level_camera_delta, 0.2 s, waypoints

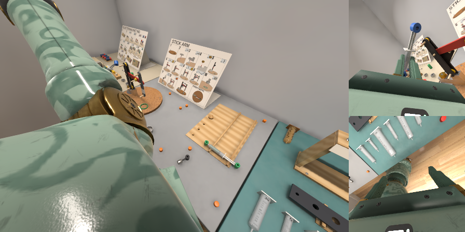R 289 202 -195, 0 100 0, 41 0 -91, 110. L -323 249 540, 1 -31 95, 54 80 26, 13. Base. Head 66 46. Camera 456, 0 72 70, 100 0 0

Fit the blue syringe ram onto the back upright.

R500500500 L507538494482530503487 B500500500
